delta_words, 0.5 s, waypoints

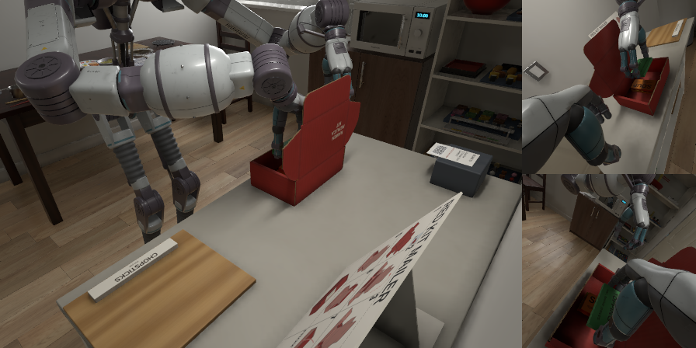R 72 445 832, -1 100 1, 66 1 75, 95, tips 21 2 154, 30 116 155, 6 117 155. L 217 409 1059, 1 100 1, -23 -1 97, 61, tips 21 -18 153, 30 -99 154, 6 -99 154. Base. Camera 565, -1 54 84, 100 2 0

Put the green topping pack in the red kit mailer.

R right 22 down 13 away 18 tipaway 0 close 15t500510501i500492501m500497500 L right 0 tipaway 0 open 1t500500500i500500500m500500500
